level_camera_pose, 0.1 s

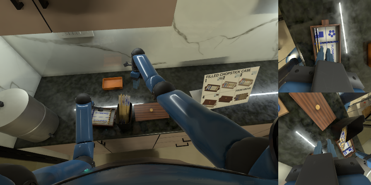R -20 717 515, -6 95 -30, -38 -30 -88, 20. L -342 810 354, -22 97 10, 33 -2 94, 10. Base. Head -6 57. Camera 1745, 0 84 54, 100 0 0
R495679379494595470462470412020 L414702338478597510533498594010 B500500500 E500500

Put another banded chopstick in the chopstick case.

L428695341468593520551500586010
